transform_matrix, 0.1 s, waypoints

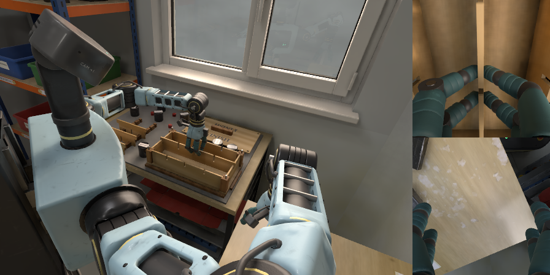R 363 -304 207, 0 0 -100, 0 100 0, 112, tips 19 -66 131, 19 66 131, -19 66 131, -19 -66 131. L 471 191 91, 0 0 -100, 88 48 0, 0, tips 18 7 130, 19 -8 130, -19 -7 130, -19 8 130. Base. Camera 35 -483 700, 48 67 -56, 83 -55 6
right matrix: -1.000 0.000 -0.002 0.363 0.000 1.000 0.001 -0.304 0.002 0.001 -1.000 0.207; gripper: 0.112; thumb: 0.019 -0.066 0.131; index: 0.019 0.066 0.131; middle: -0.019 0.066 0.131; ring: -0.019 -0.066 0.131
left matrix: -0.483 0.875 0.000 0.471 0.875 0.483 -0.005 0.191 -0.004 -0.002 -1.000 0.091; gripper: 0.000; thumb: 0.018 0.007 0.130; index: 0.019 -0.008 0.130; middle: -0.019 -0.007 0.130; ring: -0.019 0.008 0.130
base: 0.000 0.000 0.000

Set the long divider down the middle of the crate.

right matrix: -1.000 -0.001 -0.001 0.363 -0.001 1.000 0.001 -0.304 0.001 0.001 -1.000 0.206
left matrix: -0.483 0.875 -0.002 0.471 0.875 0.483 -0.002 0.190 -0.001 -0.003 -1.000 0.079; thumb: 0.018 -0.018 0.114; index: 0.019 0.031 0.097; middle: -0.019 0.032 0.098; ring: -0.019 -0.030 0.099
